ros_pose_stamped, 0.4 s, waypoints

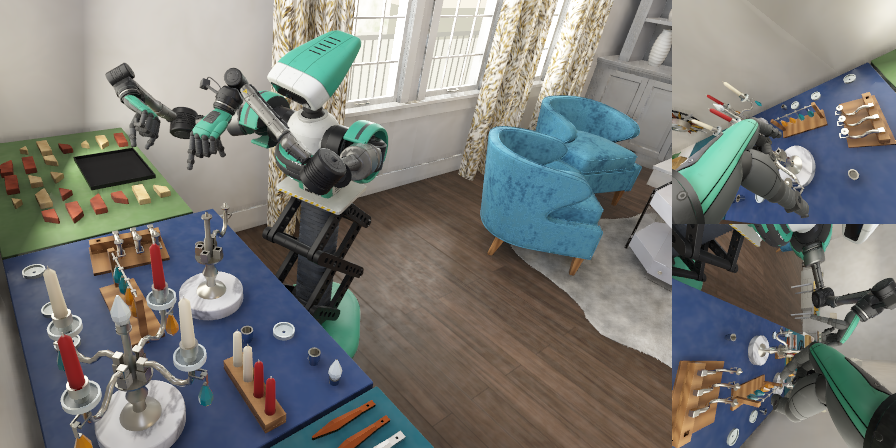R 499 -301 319, 58 27 -77, -40 92 2, 14, tips 15 26 124, 15 67 126, 6 43 74, -10 41 66, -21 39 59. L 480 -49 344, 0 0 -100, -100 0 0, 71, tips 15 12 123, 15 -104 124, 6 -43 75, -10 -40 66, -21 -39 60. Base. Camera 1282 848 891, -73 -43 -52, -55 83 9
right_pose: {position: {x: 0.4994, y: -0.3014, z: 0.3185}, orientation: {x: -0.190, y: 0.921, z: 0.079, w: 0.331}}
right_gripper: {position: 0.0137}
right_thumb: {thumb_x: 0.0146, thumb_y: 0.0264, thumb_z: 0.1242}
right_index: {index_x: 0.0149, index_y: 0.0668, index_z: 0.1256}
right_middle: {middle_x: 0.0061, middle_y: 0.0434, middle_z: 0.0742}
right_ring: {ring_x: -0.0099, ring_y: 0.0407, ring_z: 0.0658}
right_little: {little_x: -0.0213, little_y: 0.0393, little_z: 0.0593}
left_pose: {position: {x: 0.4804, y: -0.0493, z: 0.3441}, orientation: {x: -0.707, y: 0.707, z: -0.001, w: 0.002}}
left_gripper: {position: 0.0710}
left_thumb: {thumb_x: 0.0151, thumb_y: 0.0123, thumb_z: 0.1230}
left_index: {index_x: 0.0153, index_y: -0.1041, index_z: 0.1243}
left_middle: {middle_x: 0.0061, middle_y: -0.0432, middle_z: 0.0747}
left_ring: {ring_x: -0.0100, ring_y: -0.0400, ring_z: 0.0661}
left_little: {little_x: -0.0210, little_y: -0.0390, little_z: 0.0597}
base: {forward: 0.0000, left: 0.0000, turn_left: 0.000}

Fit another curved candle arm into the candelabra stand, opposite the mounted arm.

right_pose: {position: {x: 0.4992, y: -0.3009, z: 0.3188}, orientation: {x: -0.190, y: 0.921, z: 0.079, w: 0.331}}
right_thumb: {thumb_x: 0.0143, thumb_y: 0.0265, thumb_z: 0.1242}
right_index: {index_x: 0.0148, index_y: 0.0658, index_z: 0.1256}
right_middle: {middle_x: 0.0058, middle_y: 0.0439, middle_z: 0.0741}
right_little: {little_x: -0.0210, little_y: 0.0395, little_z: 0.0593}
left_pose: {position: {x: 0.4802, y: -0.0490, z: 0.3444}, orientation: {x: -0.707, y: 0.707, z: -0.001, w: 0.002}}
left_gripper: {position: 0.0714}
left_thumb: {thumb_x: 0.0151, thumb_y: 0.0120, thumb_z: 0.1231}
left_index: {index_x: 0.0158, index_y: -0.1057, index_z: 0.1241}
left_middle: {middle_x: 0.0065, middle_y: -0.0438, middle_z: 0.0755}
left_ring: {ring_x: -0.0095, ring_y: -0.0401, ring_z: 0.0660}
left_little: {little_x: -0.0207, little_y: -0.0389, little_z: 0.0596}
base: {forward: -0.0145, left: -0.0779, turn_left: -0.001}
